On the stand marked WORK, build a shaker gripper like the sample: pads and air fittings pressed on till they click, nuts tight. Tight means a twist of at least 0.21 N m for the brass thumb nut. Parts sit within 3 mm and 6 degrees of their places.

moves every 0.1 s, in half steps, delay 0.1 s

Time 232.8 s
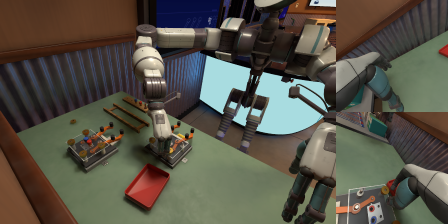C534 R500628369501600495515495401012t522535653i523581654m509554593e472548505 L577591306500600500555500584119t521514652i530370654m506370654e692589351

R530498520t501500500
R514500526t507503500i500501500
R506500518t508505500
Rt506504499
Rt502501500
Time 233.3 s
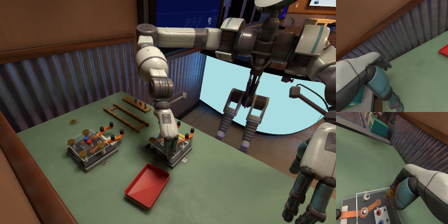C534 R505628372501600495515495401014t522534654i523582655m509554593e472547506 L578591306500600500555500584119t521514652i530370654m506370654e692589351

Rt500501500
R500500502t499501500
R500500510
R496500518500502500500
R475500517i500499500
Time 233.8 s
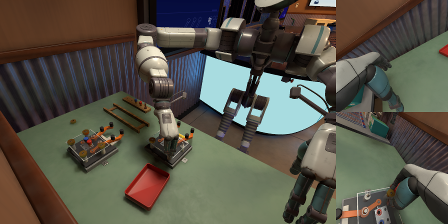C534 R505628373501600495515495401014t522534653i523584655m509554593e472547508 L578591305500600500555500584119t521514652i530370654m506370654e692589351

R459500507t499500500
R469502476i500493499e503496480
R497502452i500494499e506494450
R527500465i500499500
R545502494i500501500
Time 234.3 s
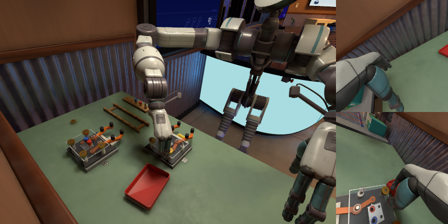C534 R500628369501600495515495401013t521534653i523581655m509554593e472547505 L577590306500600500555500584119t521514652i530370654m506370654e692589351

R554496507
R557498511t508504500
R538498530t511510499
R506500545t508511498e495496546
R474500531t501503499
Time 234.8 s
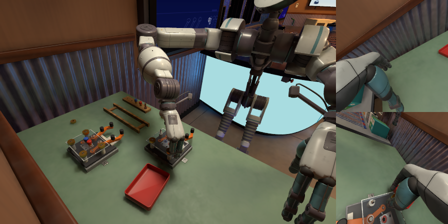C534 R511628371500600495515495401015t522533654i523582655m509554593e472547505 L578591306500600500555500584119t521514652i530370654m506370654e692589351

R453500505t498499500
R446504495
R440504492
R465504473i500491499
R499500452e506496450
